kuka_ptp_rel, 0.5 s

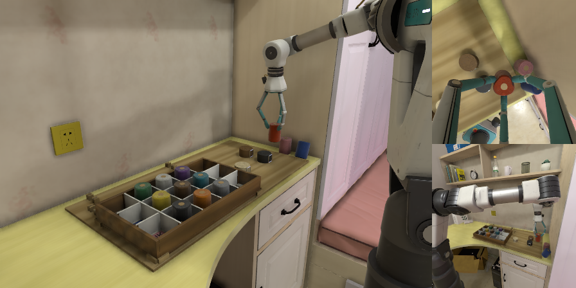R joints 52 101 -73 79 -85 70 -28, 306 -719 138, -4 -10 -99, -99 -14 6, 40, tips 0 -27 200, 22 13 200, -23 13 200. Torso joints 391. Base. Camera 199 515 494, 26 -91 -34, -96 -28 0

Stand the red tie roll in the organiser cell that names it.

PTP_REL {A1 3.80, A2 -6.16, A3 5.76, A4 10.33, A5 -7.18, A6 9.32, A7 16.29}
GRIP(36.3)
SET_index({index_x -1.0, index_y 0.3, index_z 0.2})
